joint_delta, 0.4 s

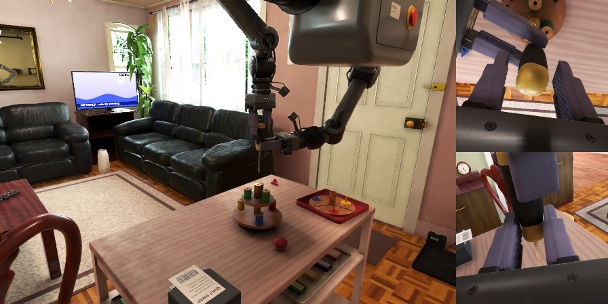R joints 40 56 -117 112 40 19 -141, 306 -65 1098, 43 90 -5, 90 -43 0, 26. L joints 111 -10 -122 111 -49 8 -158, 310 -61 1150, -1 -1 -100, 10 100 -1, 49. Torso joints 747. Base. Camera -292 664 1330, 70 -67 -27, -69 -72 1

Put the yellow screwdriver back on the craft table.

R507535495559477428503490 L561535559538471554530513 B500500500
